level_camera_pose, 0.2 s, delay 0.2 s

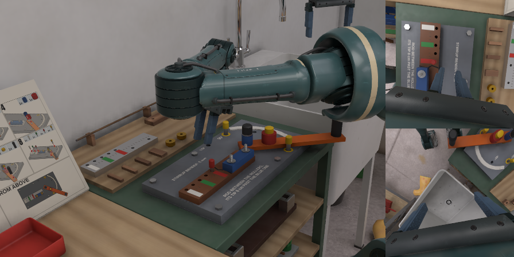R 375 317 1302, 0 100 0, -97 0 -26, 110. L 2 493 1003, -23 95 -20, -68 -1 73, 25. Base. Camera 581, -2 42 91, 100 5 0
R594579576500600500403500474110 L501623501477595480432499573025 B500500500

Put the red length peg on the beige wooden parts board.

L505623489480594474421500561025
